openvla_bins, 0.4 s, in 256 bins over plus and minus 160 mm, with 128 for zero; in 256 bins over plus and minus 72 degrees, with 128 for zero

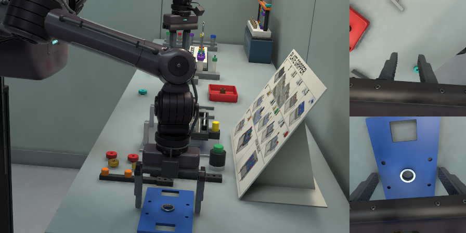R -13 178 1070, -6 95 32, 100 8 -3, 110. L 13 -219 1747, -6 95 32, -83 13 -55, 36. Base. Camera 525, 6 -95 -32

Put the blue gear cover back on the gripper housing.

128 133 130 128 128 128 162 128 128 128 128 128 128 84 128 128 128
